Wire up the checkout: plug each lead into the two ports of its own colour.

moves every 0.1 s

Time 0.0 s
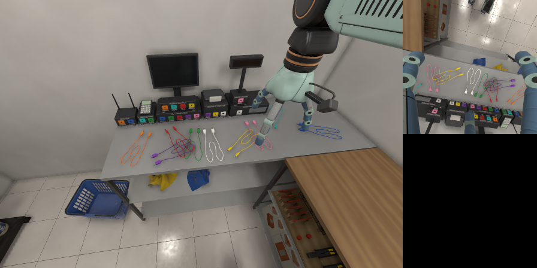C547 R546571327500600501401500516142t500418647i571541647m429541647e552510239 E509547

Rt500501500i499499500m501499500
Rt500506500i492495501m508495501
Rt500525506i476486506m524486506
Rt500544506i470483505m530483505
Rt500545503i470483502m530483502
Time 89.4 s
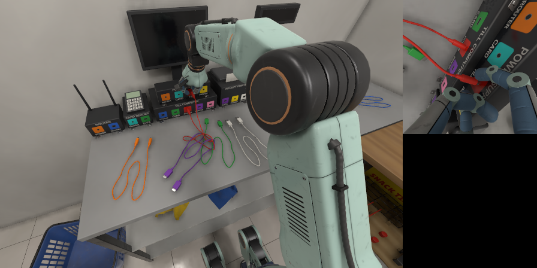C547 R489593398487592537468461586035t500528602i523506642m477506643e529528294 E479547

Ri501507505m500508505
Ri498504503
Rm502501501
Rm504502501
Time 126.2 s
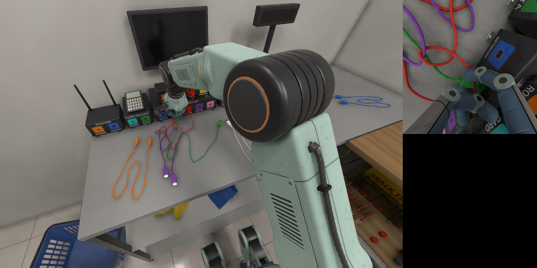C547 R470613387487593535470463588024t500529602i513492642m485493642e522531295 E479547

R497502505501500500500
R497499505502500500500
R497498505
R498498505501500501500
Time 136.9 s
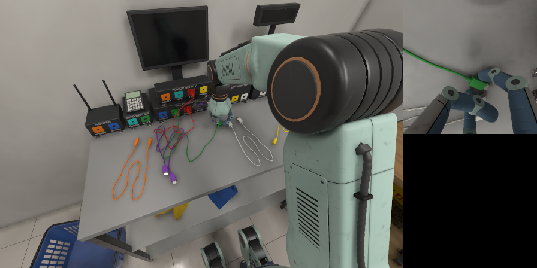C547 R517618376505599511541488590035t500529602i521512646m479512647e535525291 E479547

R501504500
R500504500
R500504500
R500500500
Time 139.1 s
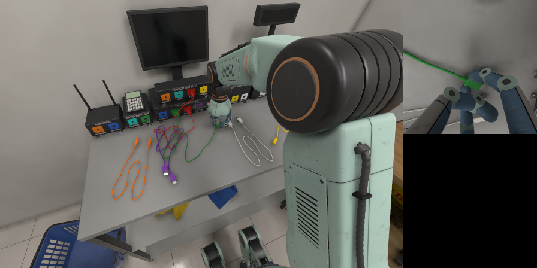C547 R517619376505599511541488590021t500528602i514500644m486500644e535525291 E479547

hold
hold
R500495500
R499488499500498500500
R496478496500492500500
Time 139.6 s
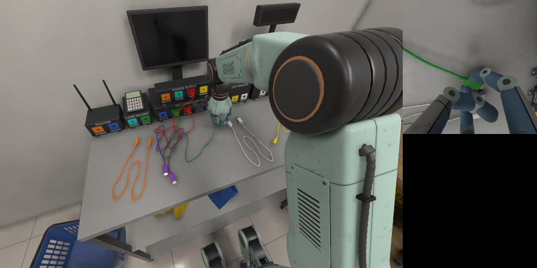C547 R517616375505599511538488592022t500529602i514500644m486500644e535524290 E479547

R492471493500485500500
R487469489500477501500
R482470486500470501500
R479475484500467500500
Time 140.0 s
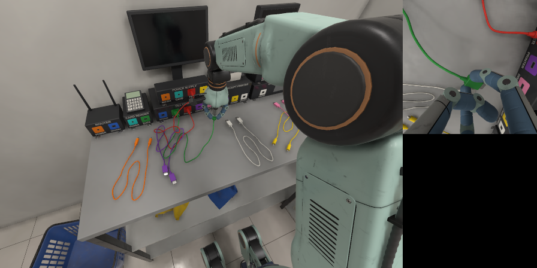C547 R510602370500599513502487599021t500528602i514500644m486500644e536520283 E479547

R475479483500466500500
R472484482500467500500
R470487483500467500500
R468491484499466500500
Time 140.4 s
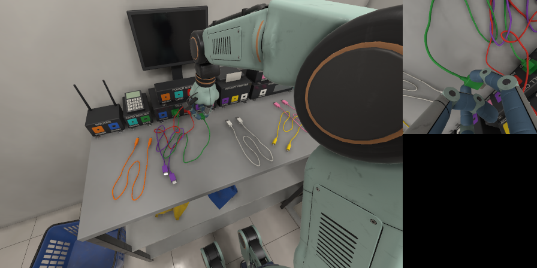C547 R498596363495599512454487588022t500529602i514500644m486500644e535517278 E479547

R467493486499466500500
R466496486499467501500
R466497486500467501500
R465499487500466501500
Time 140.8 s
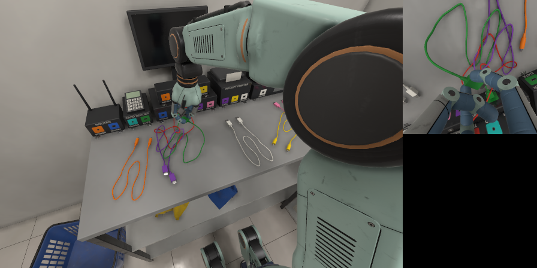C547 R483594356490599508417487554021t500528602i514500644m486500644e533518278 E479547

R464500487500468500500
R462501487500474500500
R461503487499481500500
R460505488499489500500
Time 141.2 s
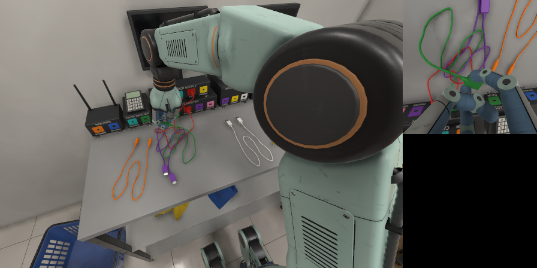C547 R466595351489599503403488522021t500529602i514500644m486500644e527521281 E479547

R458507489
R459510491500500501500
R460513492
R461516495
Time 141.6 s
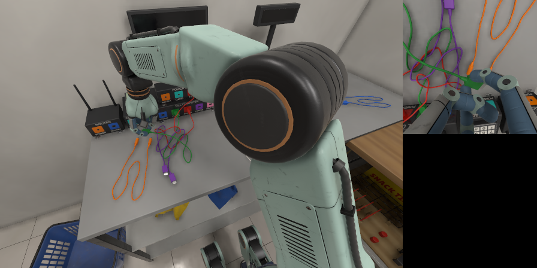C547 R448599347488599503403488521022t500529602i514500644m486500644e518526284 E479547

R464517498
R470516500
R477514500
R484511500
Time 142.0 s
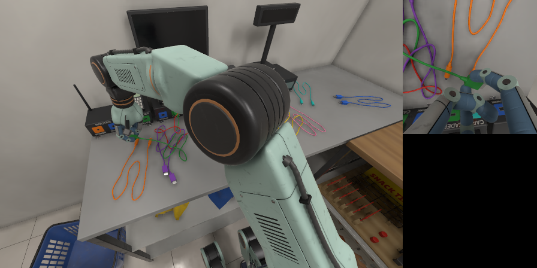C547 R436606347488599503403488521021t500528602i514500644m486500644e509533288 E479547

R491507502501501501500
R500504505501508501500
R508503508501516502500
R513503512501524503500
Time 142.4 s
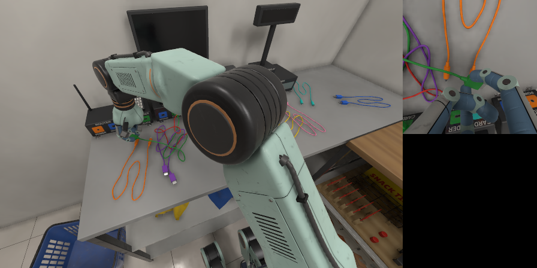C547 R437608349487599506408485537022t500529602i514500644m486500644e509533289 E479547

R514503515502529503500
R513504517503531502500
R511505517503531502500
R508505518503531502500
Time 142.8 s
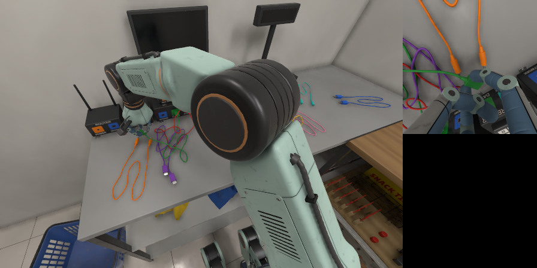C547 R442610357488598515434481573021t500528602i514500644m486500644e511532289 E479547

R504505520503530501500
R500505520503526501500
R498504517502519501500
R497503513501510500500
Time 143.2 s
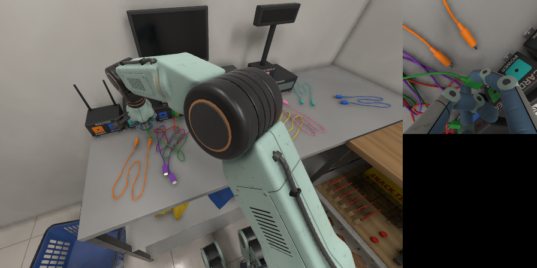C547 R442612365493597521463477590021t500529602i514500644m486500644e509535292 E479547

R497502509
R498501505
R499500502501500500500
R500500500
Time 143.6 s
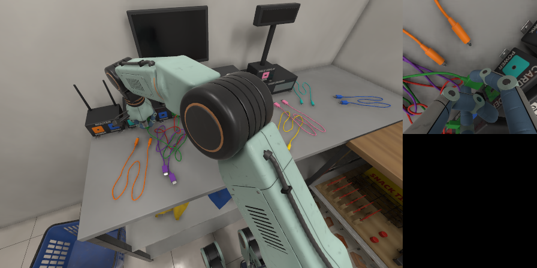C547 R442612367493597522464477590022t500529602i514500644m486500644e507538293 E479547

hold
R500500500
R498500505
R496500510499500499500
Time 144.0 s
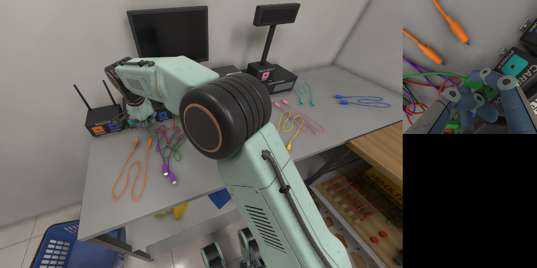C547 R441612368494597522464477590021t500528602i514500644m486500644e507538294 E479547

R496500509
R497500506
R498499505
R499501504
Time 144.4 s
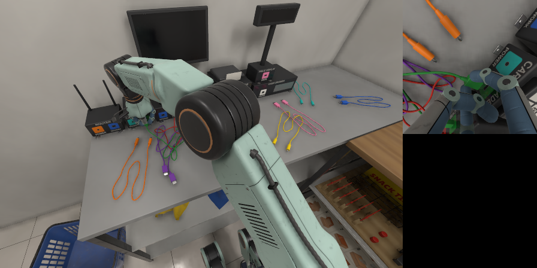C547 R440612371494597522464478591022t500529602i514500644m486500644e504542296 E479547

R499501504
R498500504501500500500
R498499505
R498499505502500501500
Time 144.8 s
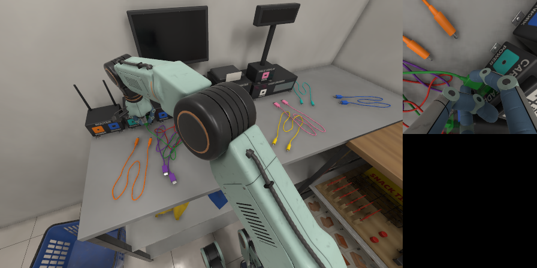C547 R439612373494597522464477590021t500528602i514500644m486499644e503544297 E479547

R499500505503500501500
R499500504503500501500
hold
hold
hold
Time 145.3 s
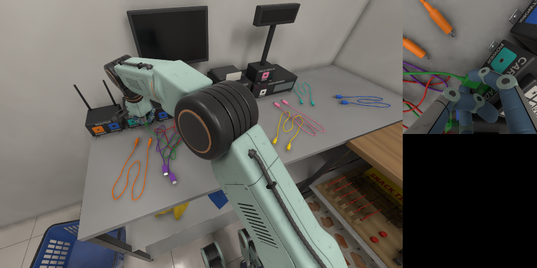C547 R439612374493597525464474590022t500529602i514498643m486497643e504543297 E479547

R499501503502500500500
R499502504503500501500
R498501504
R497501504502501501500
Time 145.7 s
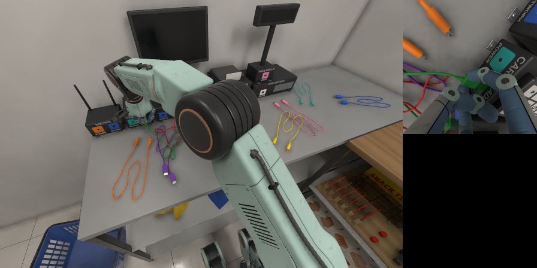C547 R439612374492596528464472589022t500529602i514496643m486496643e504542296 E479547

R498500504502500501500
R500499505502500501500
hold
R500503505502500500500
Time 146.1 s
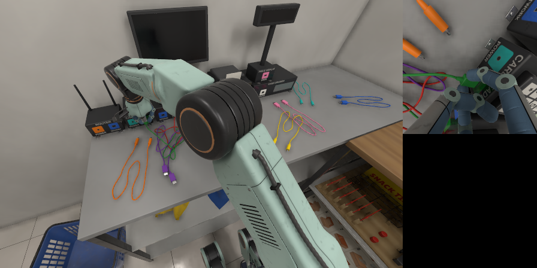C547 R439612375492595529465470589023t500529602i514495642m486495642e505541296 E479547

R499505505
R498505504502500501500
R497502504
R497499504
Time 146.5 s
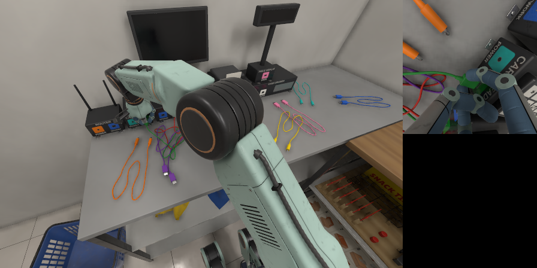C547 R438612375491595531465468588023t500529602i514494642m486494642e505541296 E479547

R498497505502500501500
R499497506
R500500506
R500504506502500500500
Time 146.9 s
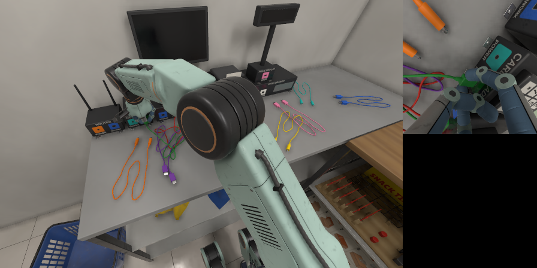C547 R438612376490594532465466588023t500528602i514493642m486493642e505540295 E479547

R499504505
R497502504
hold
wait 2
R498502504
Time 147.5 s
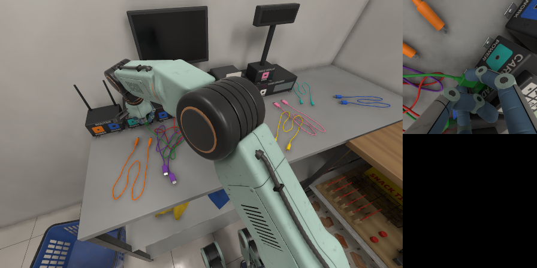C547 R438612376491594533465465587024t500529602i514493641m486493642e505540295 E479547

R497503504500500500500
R498502504
R499500504
R500500505501500501500
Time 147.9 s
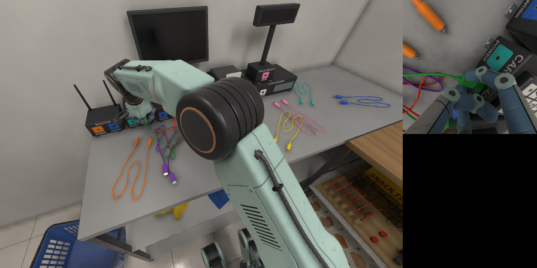C547 R438612376491594533465466587024t500528602i514493641m486493642e505540295 E479547

R500503505
R499505505
R497505505
R497503504501500501500
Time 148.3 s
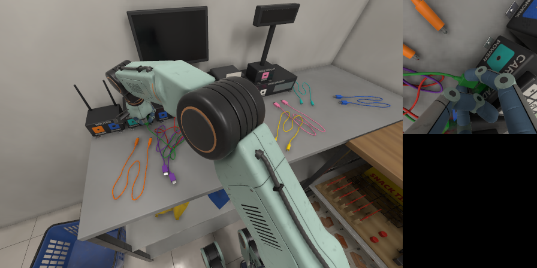C547 R438613376490594533465465587024t500529602i514492641m486493642e505540295 E479547

R497500504
R497498505
R498498506501500500500
R500501506
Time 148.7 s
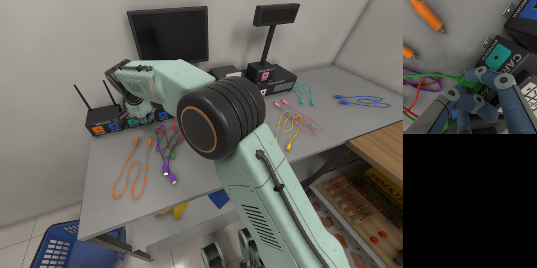C547 R438612376490593534466465587024t500529602i513492641m486492641e505540295 E479547

R500504505502500501500
R499504505
R497503505
R497503505500500500500
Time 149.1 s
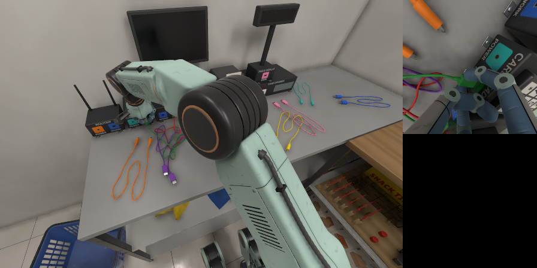C547 R438612376489593535466463587024t500528602i513491641m486492641e506539295 E479547

R498502505
hold
hold
R497502504
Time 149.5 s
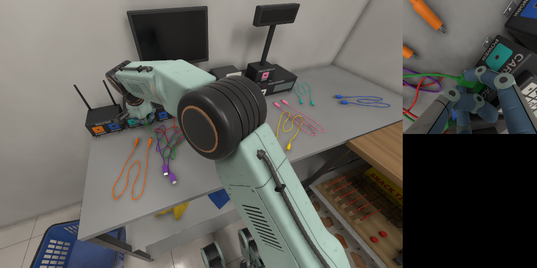C547 R438612376490593535466464587024t500529602i513491641m486492641e505540295 E479547

R496502503500500500500
R497500504
R499499505
R499501505
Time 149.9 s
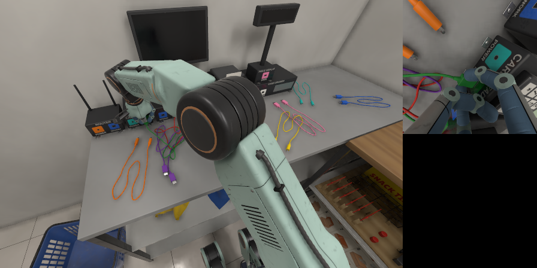C547 R438612376490593534466464587024t500528602i513492641m486492641e505540295 E479547

R499504505
R499505505501500501500
R498505505502500501500
R497503505
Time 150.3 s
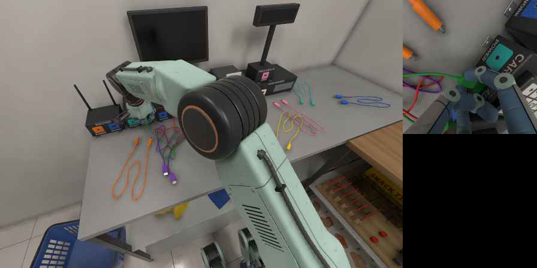C547 R438613376489593535466463587024t500529602i513491641m486492641e506540295 E479547

R496501505
R497499506
R498498506
R499501506501500500500
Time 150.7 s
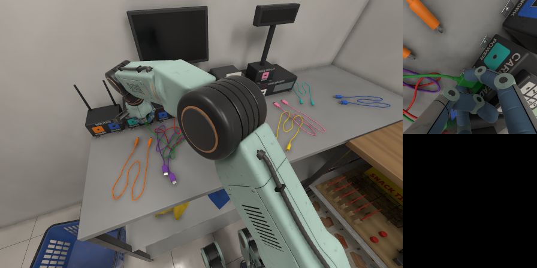C547 R438612377489593536466463586025t500529602i513491641m485492641e505540295 E479547

R500503505
R499504504
R498503503501499501500
hold
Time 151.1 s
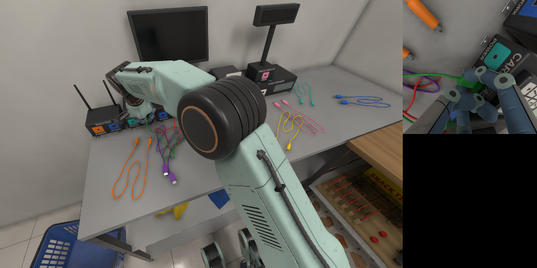C547 R438612377489593536466462586024t500528602i513492641m486492641e506540295 E479547

R498502504501500500500
hold
hold
R499502502
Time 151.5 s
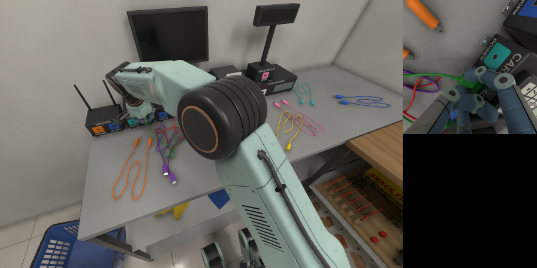C547 R438612377489592537466462586024t500529602i513492641m486492641e505540295 E479547

R500502500
R501502498
R501501497
R501501497
